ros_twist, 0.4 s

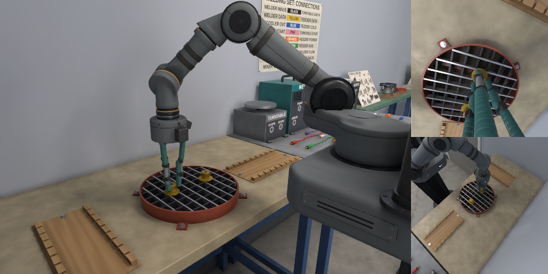R 502 217 68, 0 0 -100, 50 87 0, 28. Base. Camera -123 631 440, 72 -63 -30, -66 -75 -1

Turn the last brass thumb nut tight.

twist: {linear: {x: 0.000, y: 0.000, z: 0.000}, angular: {x: -0.01, y: 0.00, z: -2.14}}
gripper: {position: 0.000}
cmd_vel: {linear: {x: 0.000, y: 0.000}, angular: {z: 0.000}}
